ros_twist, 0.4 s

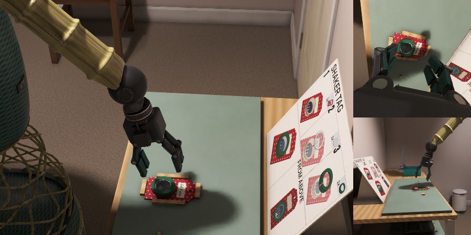R 683 -334 106, 29 -5 -96, 96 2 29, 76. Camera 895 -1305 1092, -13 75 -65, 99 15 -3

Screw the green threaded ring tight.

twist: {linear: {x: -0.011, y: 0.003, z: 0.052}, angular: {x: -0.10, y: -0.55, z: 0.00}}
gripper: {position: 0.076}
